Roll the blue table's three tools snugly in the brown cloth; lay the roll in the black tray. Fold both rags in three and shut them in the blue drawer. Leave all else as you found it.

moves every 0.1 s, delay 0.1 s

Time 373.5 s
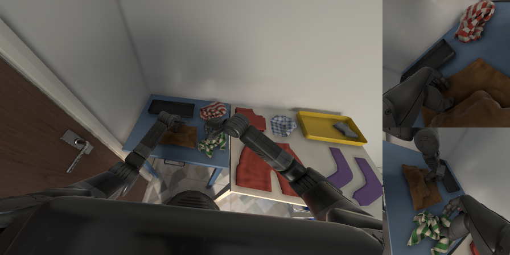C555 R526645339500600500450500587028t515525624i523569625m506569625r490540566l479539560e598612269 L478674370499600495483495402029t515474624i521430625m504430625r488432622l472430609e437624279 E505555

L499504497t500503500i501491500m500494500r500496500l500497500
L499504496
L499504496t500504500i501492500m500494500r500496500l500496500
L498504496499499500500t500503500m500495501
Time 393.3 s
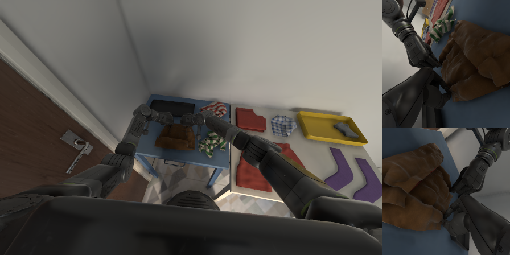C555 R495672374506591541401499517000t512541623i517552622m507545563r490543556l478542551e562603294 L465672376504591541400501507000t515459622i517447623m507455563r490457556l478458551e433619285 E505555

R499470482502500500500t504513495i501492497 L498474484502500500500t502488496i502511496
R499473482502500500500t504514495i501491497 L497475484502500500500t503484494i503514495
R499474482502500499500t504515495l501500500 L497476484503500499500t502485494i502513495
R498477479503500499500m500499501 L497479482503500499500t502486495i501511496
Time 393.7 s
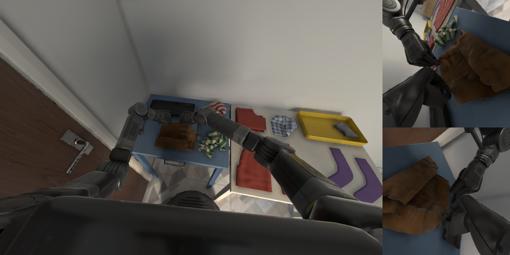C555 R495660368507590544401499517000t512540623i518552623m507546562r490543555l478542550e572603293 L463662371504590543400501507000t515460623i518447624m507454562r490456555l478458550e429622280 E505555

R497480476503500499500 L496482478503500500500t501484494i501513495m500501501r500501500
R497482473504500500500i500490496l500500501 L495483476504500500500t502485495i502511496
R496483472504500500500 L496485475504500500500l500500501
R496488471505500499500 L496489473505500500500t503481492i503515493e494508472
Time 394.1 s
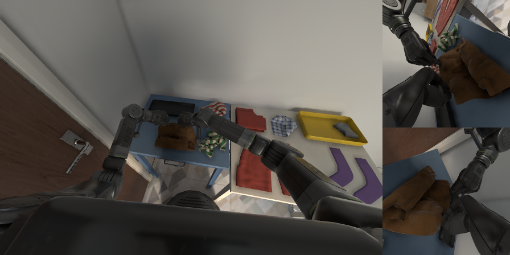C555 R494652359508588547401499517000t512541624i517553624m507545563r490543555l478542550e578605290 L461655364504588547400501507000t515461624i517447624m507455562r490457555l478458550e425625271 E505555

R495493469505500499500t505516494i502489496 L495493472505500500500t502482493i502514494e495508469
R495496467506500499500 L495495471506500499500t501484494i501512495
R495497468506500499500 L496497472506500499500t502485494
R495501470506500499500 L496501473506500500500
